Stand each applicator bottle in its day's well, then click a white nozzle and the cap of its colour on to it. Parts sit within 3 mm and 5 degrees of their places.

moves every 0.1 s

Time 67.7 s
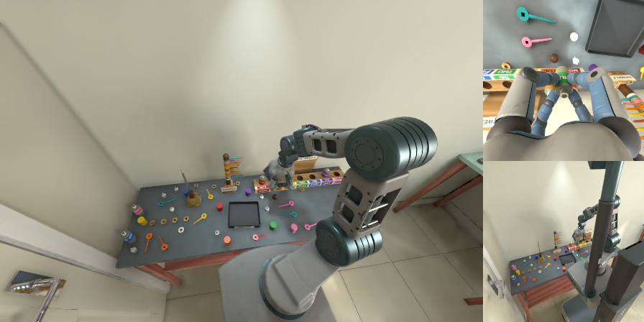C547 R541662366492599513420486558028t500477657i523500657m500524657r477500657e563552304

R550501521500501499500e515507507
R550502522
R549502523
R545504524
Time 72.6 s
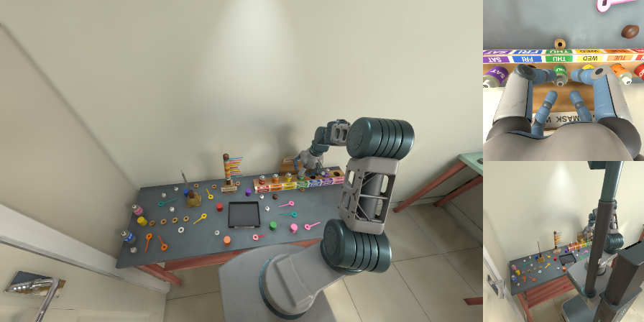C547 R578671390493599513420487559043t500469657i531500658m500530658r469500658e576564324

R473487485
R463489480
R457491477
R453493475
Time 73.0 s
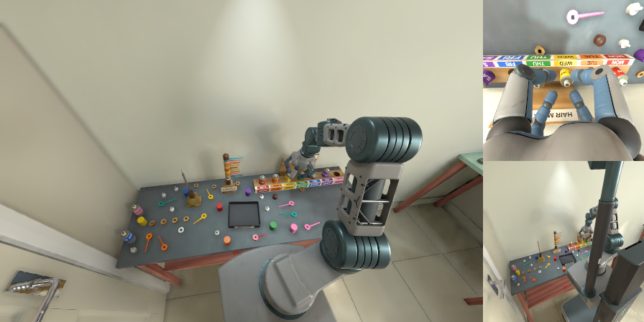C547 R563667382493599513421486559043t500469657i531500658m500530658r469500658e570558316

R452494474
R451496475
R451497475499499500500
R450499477
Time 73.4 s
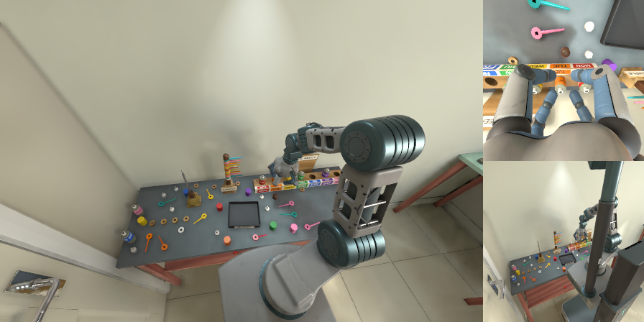C547 R542665371493599513420487559043t500469657i531500658m500531658r469500658e562554309

R449499478
R449500479499500500500
R449500479498499499500
R448501480e480502505
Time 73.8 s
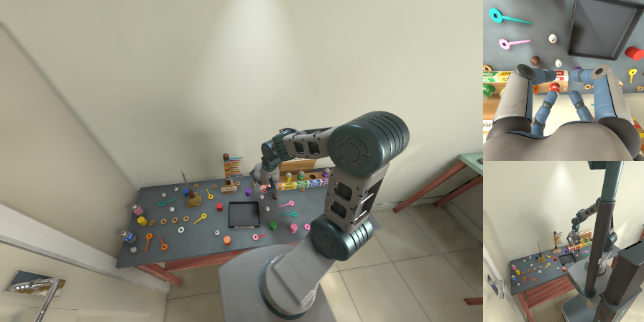C547 R520664362494599512420488558043t500469657i531500658m500531658r469500658e555552309

R448501481e478504505
R448501482499500499500e475504506
R448502482
R447503482
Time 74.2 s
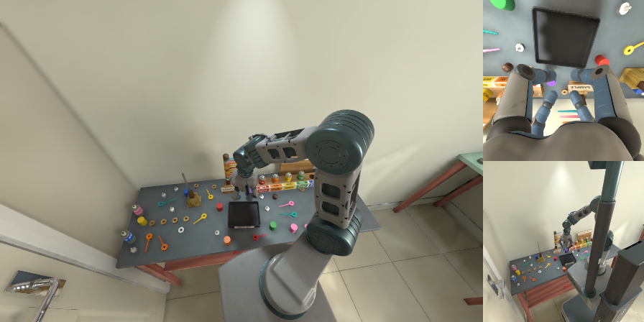C547 R498665354496599511420490559043t500469657i531500658m500531658r469500658e544554311

R447502483499499500500
R448502483
R448503484499500499500
R447503484
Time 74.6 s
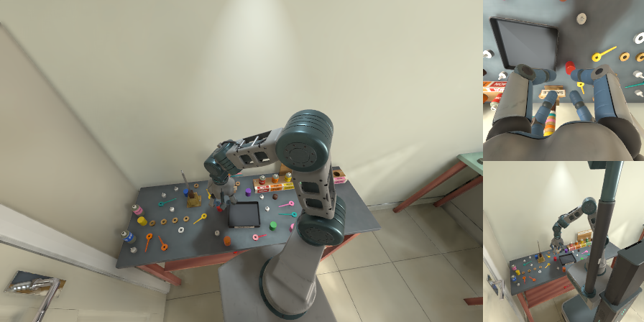C547 R476666346497600510419492558043t500469657i531500658m500531658r469500658e528557315

R446503485
R447502485500500500500
R447502486
R446503487500500500500
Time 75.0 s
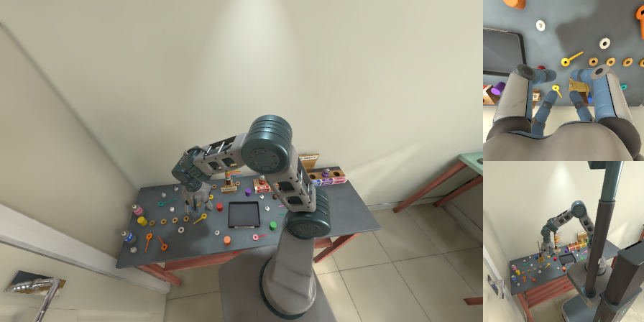C547 R453667339498600509419493559043t500469657i531500658m500531658r469500658e511561316

R446503488499501500500
R447502490
R446502492e460520500
R446502494e457523500
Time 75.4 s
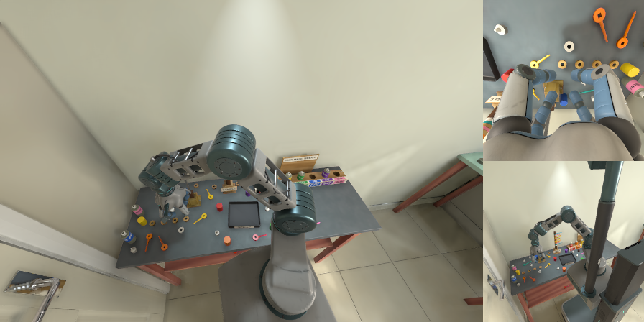C547 R429668335499600508420494559043t500469657i531500658m500531658r469500658e492568317

R445501496e458521499
R445501500e455521500
R445501504501501500500e455523499
R446500509e455526500
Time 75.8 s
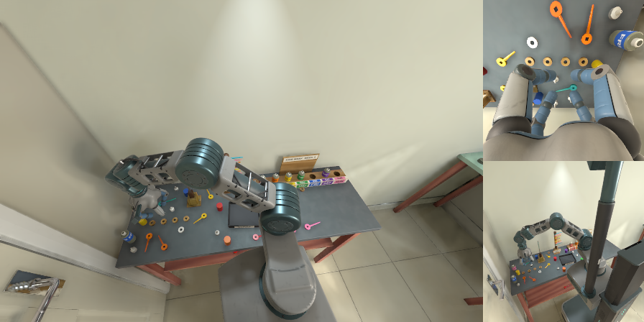C547 R406668335499600508420495560043t500469657i531500658m500531658r469500658e473578317

R448500513
R451500515
R455500514
R462500511
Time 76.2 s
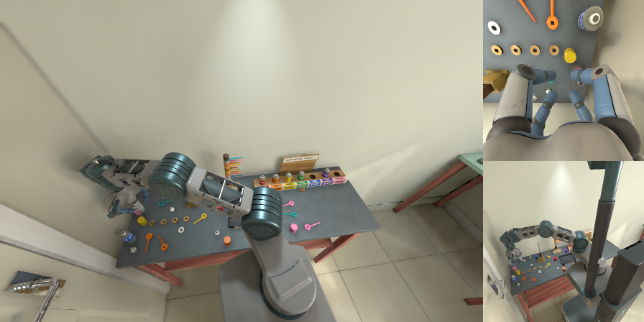C547 R387669339500600508420495560043t500469657i531500658m500531658r469500658e453590317

R471501509
R484504506
R494506502
hold
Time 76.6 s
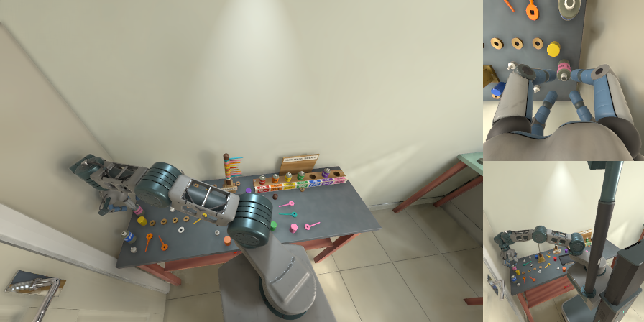C547 R377670343499600508420494560043t500469657i531500658m500531658r469500658e445596315

R500501501500500501500
R500500501
hold
hold
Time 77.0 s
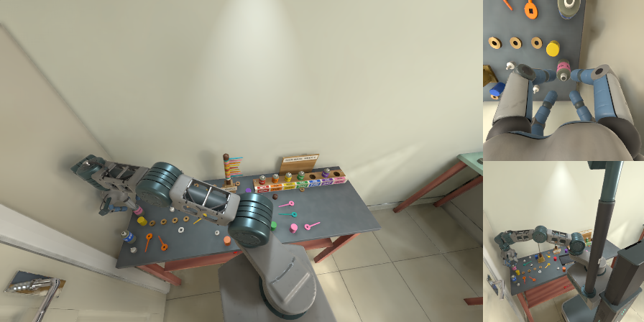C547 R376671343499600508420494560043t500469657i531500658m500531658r469500658e445597316

hold
hold
R500511499
R500523498
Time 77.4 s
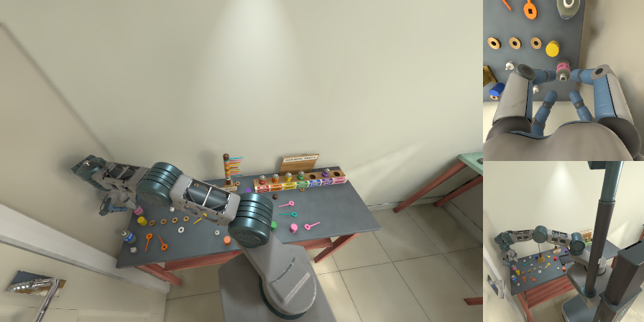C547 R376672343499600508420494560043t500469657i531500658m500531658r469500658e445597316

R500527498
R500523500t500504501i495500500m500495500r505500500
R501515500
R500507501t500504500i495500500m500495500r505500500
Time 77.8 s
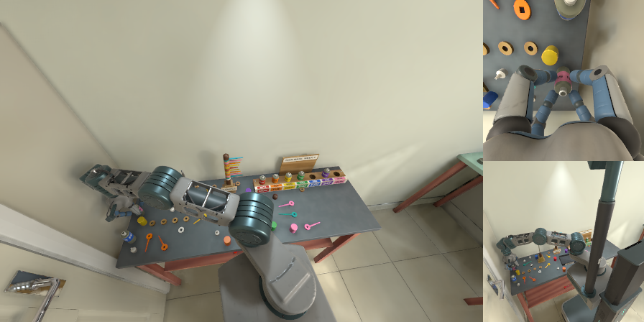C547 R376682342499600508420494560037t500472658i528500658m500527658r472500658e444601316

R500502500t500506500i495500500m500495500r505500500
Rt500506500i495500500m500495500r505500500
Rt500505500i495500500m500495500r502500500
Rt500502498i496500498m500496498r504500498
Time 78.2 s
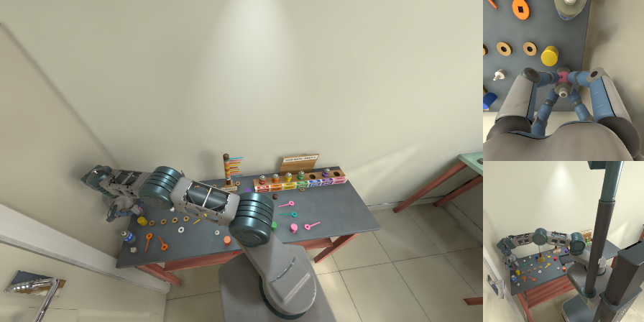C547 R376682342499600508420494560029t500476659i524500658m500524659r475500658e444602316

Rt500506496i491500495m500490495r510500495
Rt500509495i486500493m500485493r515500493
hold
hold
R500496500
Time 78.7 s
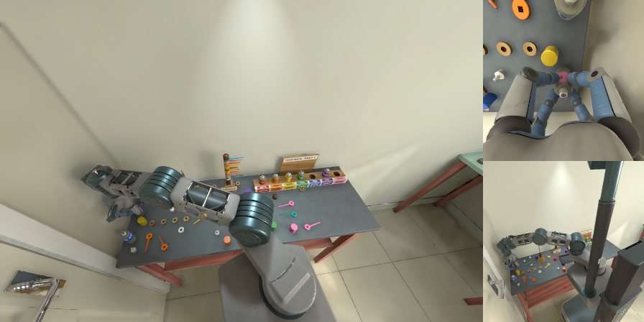C547 R376683342499600508420494560027t500477657i523500657m500523657r477500657e444602316

R501490500
R502482500
R505475499
R514470496e515481501
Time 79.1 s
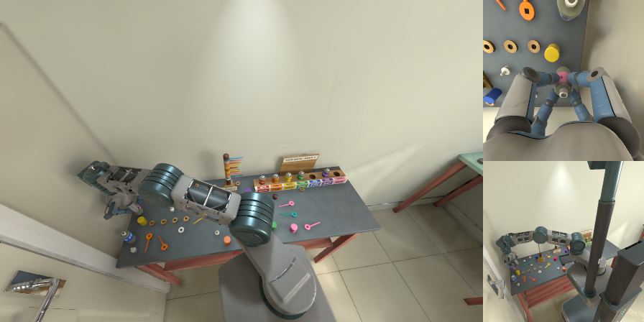C547 R377676342498600508420494560027t500477657i523500657m500523657r477500657e446597316

R525469493e526475502
R537474492e537469503
R546482489e545466502
R553489490
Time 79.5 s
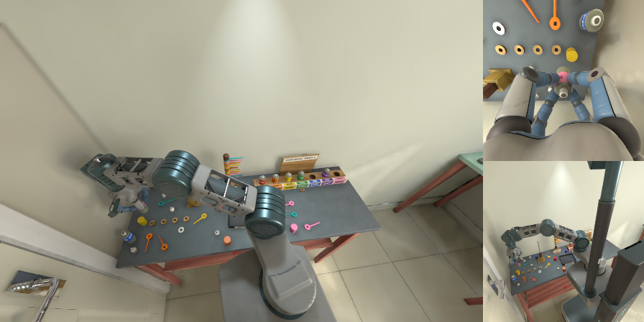C547 R392665338498600509420493560027t500477657i523500657m500523657r477500657e461585317

R555494492
R556497497
R555499500
R556499503
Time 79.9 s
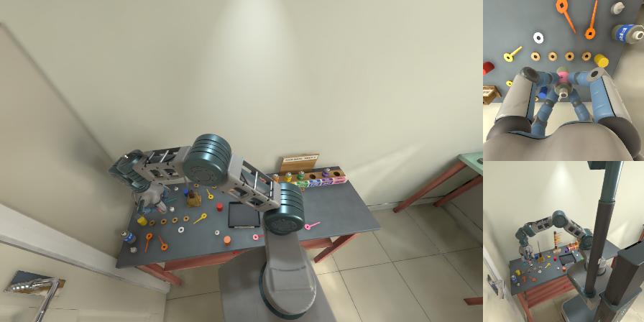C547 R415663337498600509420493560027t500477657i523500657m500523657r477500657e482573317

R555499504
R555499506
R555499507
R555499508
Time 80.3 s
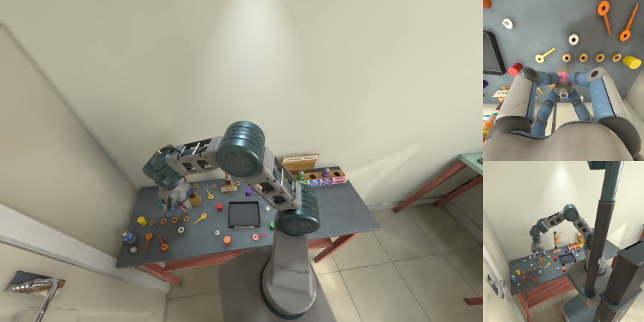C547 R439663339498600509420493560027t500477657i523500657m500523657r477500657e502564317

R555499508
R554499508500501499500
R554499509e541491494
R554500509
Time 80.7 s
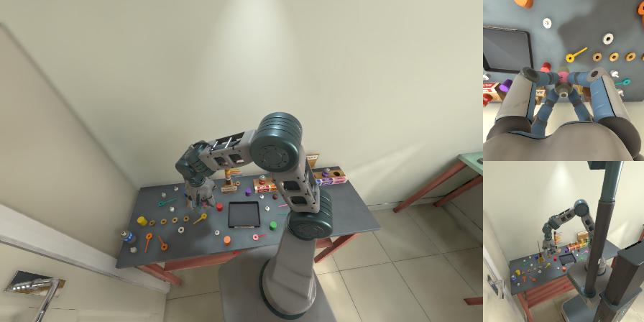C547 R462663343498600509421493561027t500477657i523500657m500523657r477500657e520559315

R555500509
R554499510
R554499510
R554500510
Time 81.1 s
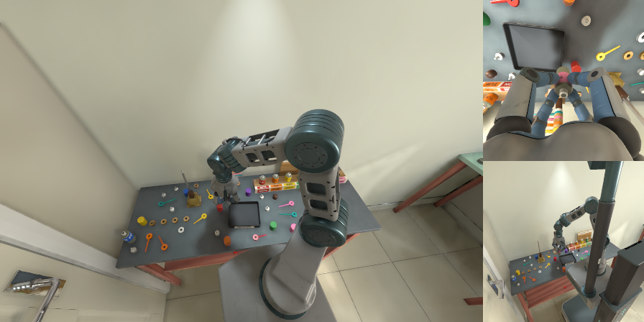C547 R486663347498600509421493561027t500477657i523500657m500523657r477500657e537555312

R554500510
R554500511
R555500511
R554500511
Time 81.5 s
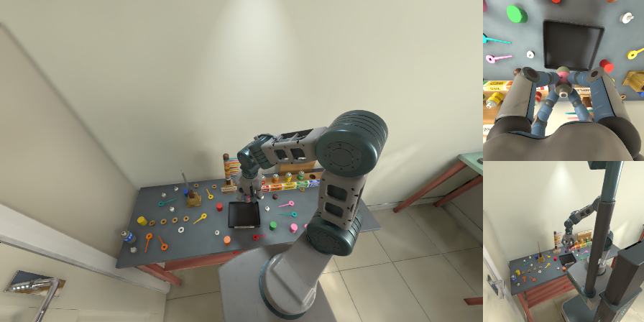C547 R509663352498600509421493561027t500477657i523500657m500523657r477500657e550552307

R554500511
R554500511
R554500511t500508497m500486493
R553500512
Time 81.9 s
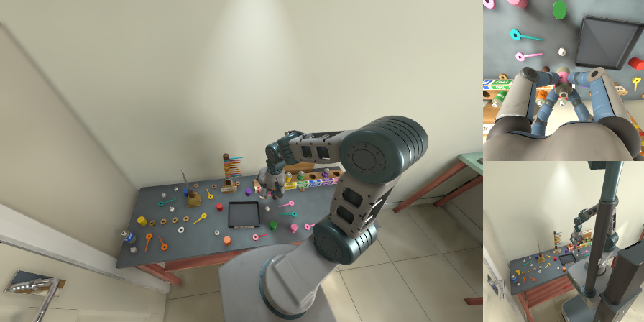C547 R532663356498600509421493561027t500477657i523500657m500523657r477500657e560552303

R553500512
R554500512499500499500
R554500512
R554500513e517506502
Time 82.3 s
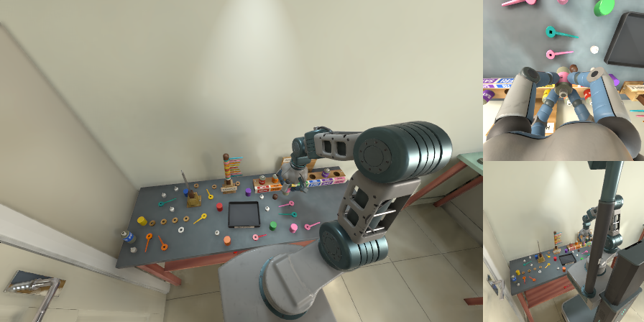C547 R555663362499600507421494561027t500477657i523500657m500523657r477500657e567552302

R553500514
R553501513
R552501515
R553501515
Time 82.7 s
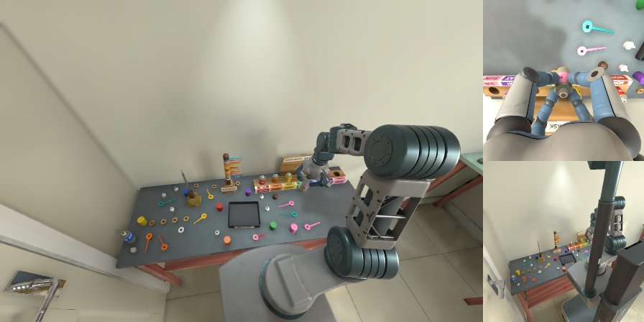C547 R578664368499600507421494560027t500477657i523500657m500523657r477500657e574555305

R554501515
R553502516
R552502518
R551502519
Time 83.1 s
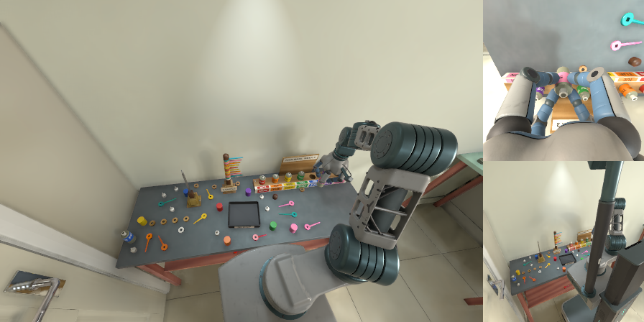C547 R598664374498600507421494561027t500477657i523500657m500523657r477500657e583560312

R549502521
R546504525
R542505529e522526525
R536506532
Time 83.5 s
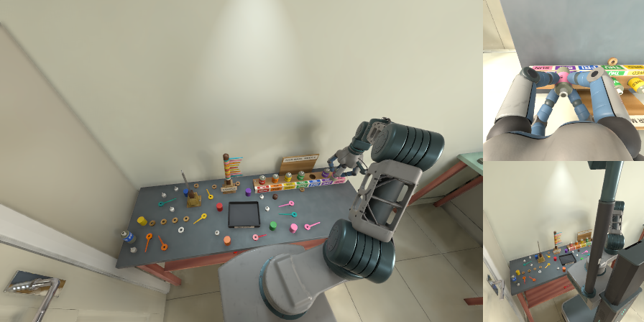C547 R621666385498600507421494561027t500477657i523500657m500523657r477500657e593569322

R531506532
R524506529501499499500
R518505523
R511505513
